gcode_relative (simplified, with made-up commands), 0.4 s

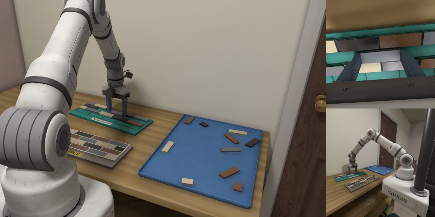R 656 196 32, 1 0 -100, -10 -99 0, 70. Base. Camera -263 -399 549, 84 34 -42, 39 -92 4

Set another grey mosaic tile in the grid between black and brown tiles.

G91 G1 X0.5 Y0.2 Z-3.6 A0.0 B0.0 C0.0 S80.0
